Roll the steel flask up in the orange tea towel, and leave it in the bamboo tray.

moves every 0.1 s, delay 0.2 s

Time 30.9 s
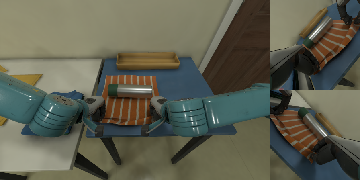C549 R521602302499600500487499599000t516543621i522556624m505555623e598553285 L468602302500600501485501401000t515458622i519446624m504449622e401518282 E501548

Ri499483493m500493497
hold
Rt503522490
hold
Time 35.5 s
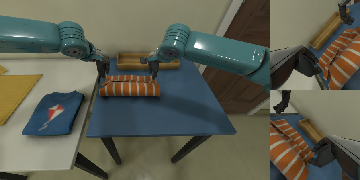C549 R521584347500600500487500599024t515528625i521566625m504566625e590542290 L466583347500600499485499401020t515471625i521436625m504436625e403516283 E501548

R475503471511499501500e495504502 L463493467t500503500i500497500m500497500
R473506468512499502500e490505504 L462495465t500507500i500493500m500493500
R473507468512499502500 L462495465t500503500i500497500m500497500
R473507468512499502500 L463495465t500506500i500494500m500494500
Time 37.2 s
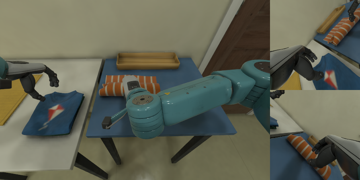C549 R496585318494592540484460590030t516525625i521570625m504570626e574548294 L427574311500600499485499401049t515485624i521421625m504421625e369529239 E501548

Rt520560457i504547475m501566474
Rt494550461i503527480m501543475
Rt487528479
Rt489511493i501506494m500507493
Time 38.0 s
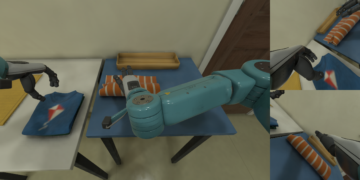C549 R496585318494592540485460590030t558603575i527643597m504653603e574548294 L427574311500600499485499401049t515485624i521421625m504421625e369528239 E501548

R500527497
R500533497e498516497
R500534497e498516497
R500529497e498515497
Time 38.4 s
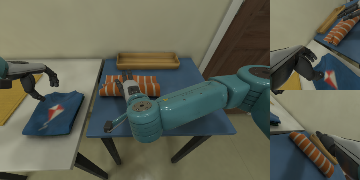C549 R496592317494592540485460590030t556604574i527644597m504654602e574553293 L427574311500600499485499401049t515485624i521421625m504421625e369529239 E501548

R500522497e499512497
R501512498
R501505499
hold
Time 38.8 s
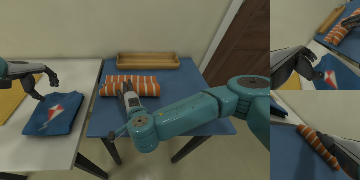C549 R496604316494592540484460590030t556604574i527644597m504654602e573559292 L427574311500600499485499401049t515485624i521421625m504421625e369528239 E501548

R500502501i500498502
Ri500497503m500498502
hold
Ri500497503
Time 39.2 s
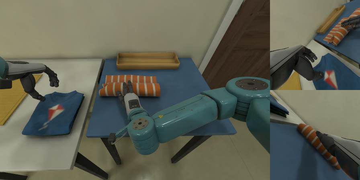C549 R496605316493591540485459590032t556604574i527645595m505655601e574559292 L427574311500600499485499401049t515485624i521421625m504421625e369529239 E501548

R501501500499501500500i500497504
R501501504i500496504m499498502
R500502509
R501502517i499496504m499498502
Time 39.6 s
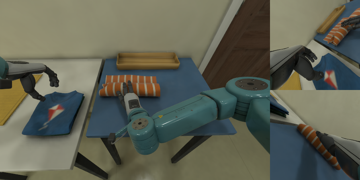C549 R496605316493591541485459590031t556604574i527645595m505654601e573560292 L427574311500600499485499401049t515485624i521421625m504421625e369529239 E501548

R501502523
R502503529i499496505m500500501
R501503531m501501499
R501502532i499496505
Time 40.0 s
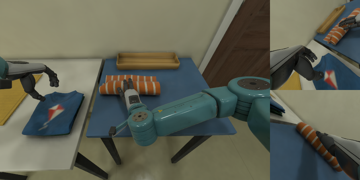C549 R496605322494591541485459590030t556604574i527644595m504652603e575559292 L427574311500600499485499401049t515485624i521421625m504421625e369529239 E501548

R501501532499500501500
R501502532i500499502
R501503531i501502498
R501504531t499500501i501503497
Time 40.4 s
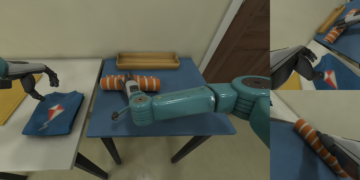C549 R496606335493591540485459590028t556604574i526640600m505653602e576558292 L427574311500600499485499401049t515485624i521421625m504421625e369529239 E501548

R501503532t499500502
R501503532i500501498
R501503531t498499503
R501503531t500499503
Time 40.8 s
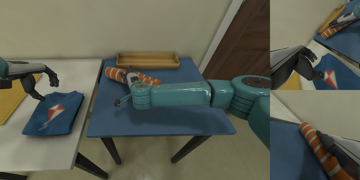C549 R497606348493591540486459590029t557604573i527643598m505653602e575558292 L427574311500600499485499401049t515485624i521421625m504421625e369529239 E501548

R501503532t498499502
R503504533t496500503
R504506534t492501504
R504507533t489502504
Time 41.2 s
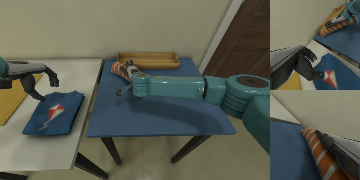C549 R496606361492591540485459590031t562602573i527643597m505653602e571558293 L427574311500600499485499401049t515485624i521421625m504421625e369529239 E501548

R502508531t494500504
R501507524t498499504
R500506516
R500507509t501499501
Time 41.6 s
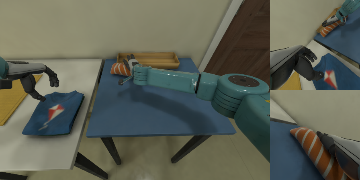C549 R497606375491591541486458590028t552605575i527643597m505653602e565558294 L427574311500600499485499401049t515485624i521421625m504421625e369529239 E501548

Rt498500500
Rt500500499
R500507500t502499499
Rt505499499
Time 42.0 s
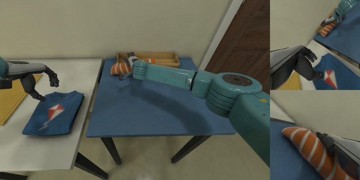C549 R497606379492591540486459590029t552604577i527643597m505653602e562557294 L427574311500600499485499401049t515485624i521421625m504421625e369529239 E501548

Rt505499499
Rt504500499
R499505499t503500499
R499500499t502500499
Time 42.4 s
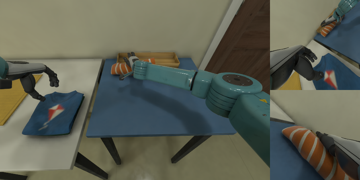C549 R497606379492591540486460590030t555604575i527643597m505653602e562557294 L427574311500600499485499401049t515485624i521421625m504421625e369529239 E501548

R499492499
R499480495501502498500t502499499
R498469489501503499500t499500500e507483503
R496466478501505499500e509481503
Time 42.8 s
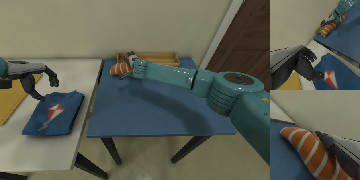C549 R497603378493592539486460591030t557604574i527643597m505653602e562556294 L427574311500600499485499401049t515485624i521421625m504421625e369528239 E501548

R495469469502507499500e508484502
R495472465502508499500t499501500
R495474466502509499500
R496481473501507499500
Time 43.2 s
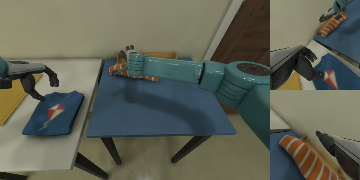C549 R496590368497590542493457590030t556603574i527643597m505653602e566550295 L427574311500600499485499401049t515485624i521421625m504421625e369529239 E501548

R497488482500504499500
R499495491 L500500500
R500498497500501500500
hold
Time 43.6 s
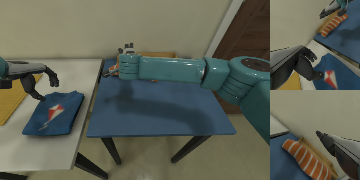C549 R495583359502590544500456590029t556604574i527643597m505653602e565547295 L427574311500600499485499401049t515485624i521421625m504421625e369529239 E501548

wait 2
Rt505497502i500498503m500500501
Rt518481512i498491511m500493507
Rt521452530i496481518m499477517
Rt499425544i495472521m499465519
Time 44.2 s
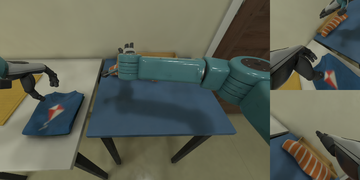C549 R495582358502590544501456590030t557604574i527643597m505653602e565547295 L427574311500600499485499401049t515485624i521421625m504421625e369529239 E501548

Rt457410540i496473517m500466514
Rt446429522i498481510m500476507
Rt454458505m500487503
Rt477480497
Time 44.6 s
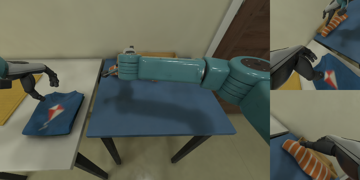C549 R495582358502590544500456590070t564532619i522616620m504619622e565547295 L427574311500600499485499401049t515485624i521421625m504421625e369529239 E501548

Rt490492498i500498501
R503502503t495498499i500497501m500497500
R507505507500501500500t497502500i500499500m500499500
R511510511t498505501i500495501m500495500
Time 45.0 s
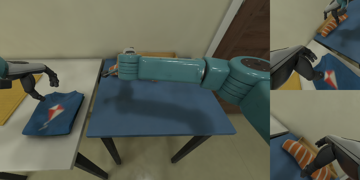C549 R495582358502590544500456590096t518490624i521606624m504607625e565547295 L427574311500600499485499401049t515485624i521421625m504421625e369529239 E501548

R514516515500501501500t499505501i500495501m500495500e507505499
R512521516t500505501i500493501m500495500e504507499
R506524514t500504500i500495500m500495500
R502523511499500500500t500504500i500496500m500495500
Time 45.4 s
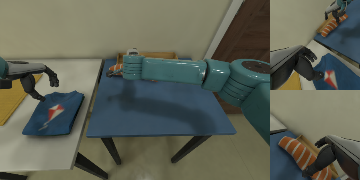C549 R499587363502590544502456590094t515493624i521601625m504602625e567549295 L427574311500600499485499401049t515485624i521421625m504421625e369529239 E501548

R501519509498500500500t500503500i500496500m500495500
R500513506497500500500t500504500i500496500m500495500
R499508502496500501500t500504500i500496500m500495500
R499504500496500501500t500504500i500496500m500495500
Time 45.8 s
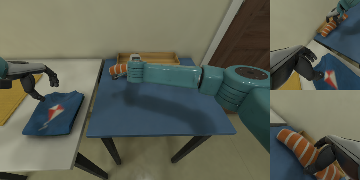C549 R501596368502591542502458591082t515498625i521595626m504596625e566553294 L427574311500600499485499401049t515485624i521421625m504421625e369529239 E501548

Rt500504500i500496500m500495500
R500502500498500500500t500501500i500499500m500499500
Rt500508500i500493500m500497500
Rt501520499i500484500m500493499
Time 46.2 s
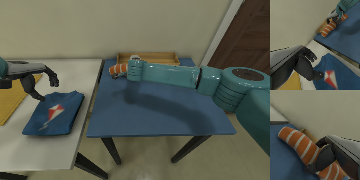C549 R501598368501592538503462592073t515503625i521592625m504590625e565553294 L427574311500600499485499401049t515485624i521421625m504421625e369529239 E501548

Rt502531496i500476499m500489499
R500503499t502528495i500475498m500487499
Rt501526494i500475497m500485498
hold
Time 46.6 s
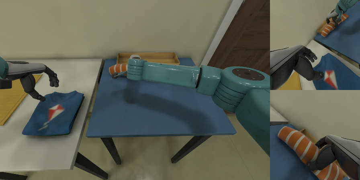C549 R501597368501592538503462592058t516515624i521588625m504587625e565553294 L427574311500600499485499401049t515485624i521421625m504421625e369529239 E501548

Rt501526494i500474497m500484498
Rt501527494
Ri499474497m500484498
R500504498
R500503496t501528493
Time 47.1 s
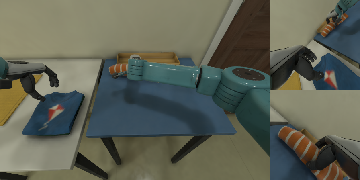C549 R501597368501592539503461592057t516515625i521587625m504586625e565553294 L427574311500600499485499401049t515485624i521421625m504421625e369529239 E501548

R500501494i500474496
R500500493t501529493m501484497
R500500494t501529494i500476497m501486498
R500501496t501520497i500484499m501491499
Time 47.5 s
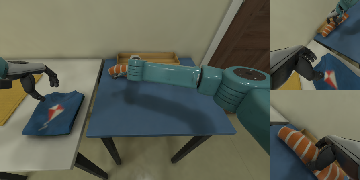C549 R501597367501593538503462593056t516513624i521585625m503584625e566553294 L427574311500600499485499401049t515485624i521421625m504421625e369529239 E501548

Rt500504500i500496500m500499500
Rt499494500i500504500m500504500
Rt499492500i500504500m500505500
Rt499492500i500504500m500505500
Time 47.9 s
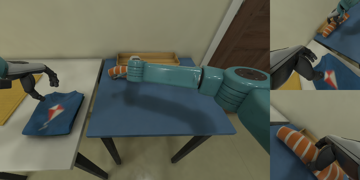C549 R501597365501593537503463593058t516512625i521585625m504584625e566553294 L427574311500600499485499401049t515485624i521421625m504421625e369529239 E501548

Rt500496500m500502500
Rt500499500
Rt500501500m500499500
R500501502
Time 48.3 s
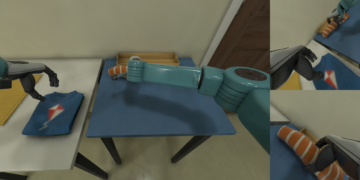C549 R501597365501593537503463593070t515504625i521589625m504589625e566553294 L427574311500600499485499401049t515485624i521421625m504421625e369529239 E501548

R500502503t500503500i500497500
R500503503t500507500i500494500m500498500
R500502503t500508500i500494500m500497500
Rt500498500i500502500m500501500
Rm500501500
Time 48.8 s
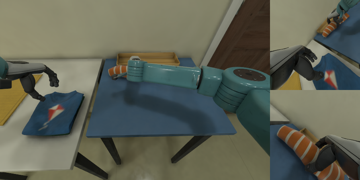C549 R501598366501593537503463593065t515507625i521586625m504588625e566554294 L427574311500600499485499401049t515485624i521421625m504421625e369529239 E501548

Rt500498500i500499500m500499500
Rt500503500i500495500m500495500
hold
Rt500504500i500495500m500495500
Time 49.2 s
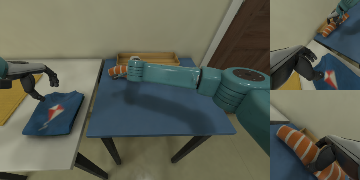C549 R501598367501593537503463593066t515507625i521587625m504588625e566554294 L427574311500600499485499401049t515485624i521421625m504421625e369529239 E501548

Rt500503500i500495500m500495500
Rt500503500i500495500m500495500
Ri500495500m500495500
Rt500499500i500495500m500495500
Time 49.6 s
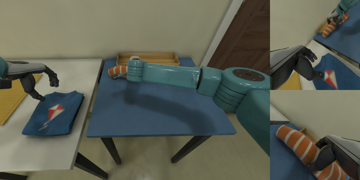C549 R501598367501593537503463593057t515510625i521582625m504582625e566554294 L427574311500600499485499401049t515485624i521421625m504421625e369529239 E501548

Ri500495500m500494500
Rt500499500i500495500
Ri500495500m500494500
Rt501500500i500494500m500494499
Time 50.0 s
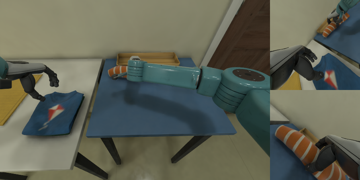C549 R501598367501593537503463593057t515507625i521578626m504578626e566554294 L427574311500600499485499401049t515485624i521421625m504421625e369529239 E501548

Ri500494500m500493499
Rt500501500i500494500m500493499
Rt500501500i500493500
Ri500493499m500494499
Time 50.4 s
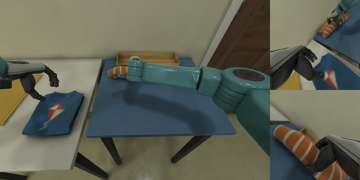C549 R501598367501593537503463593056t515503624i521574626m504574626e566554294 L427574311500600499485499401049t515485624i521421625m504421625e369529239 E501548

Rt500502500i500492499m500494499
Ri500492499m500494499
Ri500498500m500494500
Rm500497499
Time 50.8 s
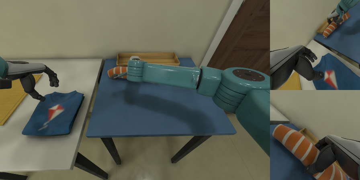C549 R501598367501593537503463593055t515500624i522570626m504570626e566554294 L427574311500600499485499401049t515485624i521421625m504421625e369529239 E501548

Rt500515501i499490497m500495498
Rt501527499i499482494m501491496
Rt502537497i499477493m501488496
Ri499478493
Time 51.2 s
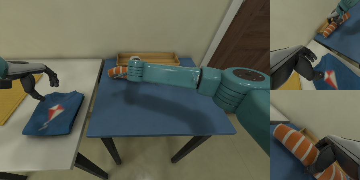C549 R501598367501593537503463593055t515499624i522569626m504569626e566554294 L427574311500600499485499401049t515485624i521421625m504421625e369529239 E501548

Rm500489496
Ri498478493m500488496
hold
hold
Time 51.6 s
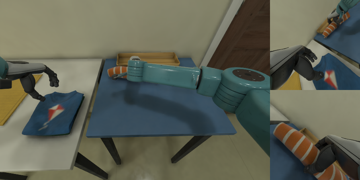C549 R501598367501593537503463593053t516501624i522568626m504569626e566554294 L427574311500600499485499401049t515485624i521421625m504421625e369529239 E501548

hold
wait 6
R500493499
R500485499e502489502
R500473499i499477492e503483503
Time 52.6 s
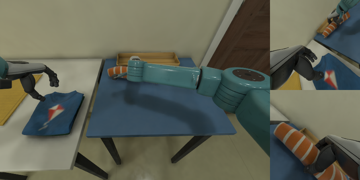C549 R501598367501593537503463593053t516501624i521568626m504569626e566554294 L427574311500600499485499401049t515485624i521421625m504421625e369529239 E501548

R500464499t501536496e503480503
R501460502e503479502
R504462507e502480501
R509473518501499499500m501487495e502486501
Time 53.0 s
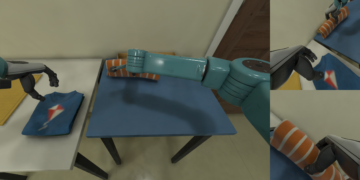C549 R500586366501593537503463593052t516502624i520568626m504569626e567548295 L427574311500600499485499401049t515485624i521421625m504421625e369529239 E501548

R515484530502498499500e501492501
R519493541503498500500e498497500
R521496546503498500500e493500500
R521499547503498500500e487502500
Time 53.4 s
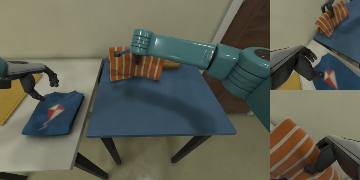C549 R505576376501592539501461592052t516502624i520568626m504569626e567542295 L427574311500600499485499401049t515485624i521421625m504421625e369529239 E501548

R521502547503498500500e480503500
R518506541503498500500e473504499
R514511532503499500500e468506498
R508519520502499500500e471510497
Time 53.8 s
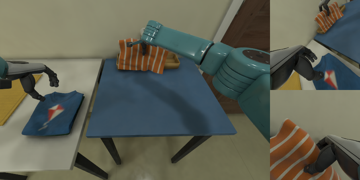C549 R514577396500591542498458591051t516502624i520568626m504569626e562542296 L427574311500600499485499401049t515485624i521421625m504421625e369528239 E501548

R504526510e477514496
R501529502e485515496
R502531500e490514496
R501528498e497512498
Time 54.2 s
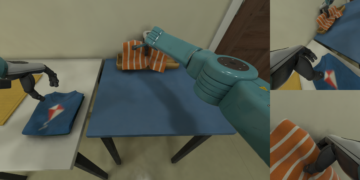C549 R517584403499590544497456590051t517502624i520567625m504568626e551546295 L427574311500600499485499401049t515485624i521421625m504421625e369529239 E501548

R501522497e501510499
R500516497e501507499
R499508497
R499503498
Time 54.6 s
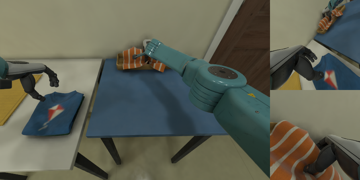C549 R517595402499590544497456590051t516502624i520567626m504569626e549551293 L427574311500600499485499401049t515485624i521421625m504421625e369528239 E501548

hold
hold
Rt501535496
hold
